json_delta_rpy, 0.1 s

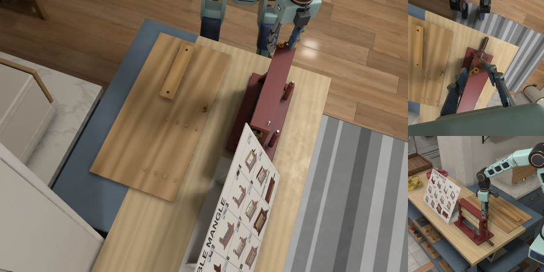R 452 78 230, 0 -1 -100, -33 94 -1, 52. Base. Camera 1169 -136 1108, -42 2 -91, -8 100 5

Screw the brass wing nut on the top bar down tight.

{"arm": {"rotation": {"roll": 0.0, "pitch": -0.1, "yaw": 12.0}}}
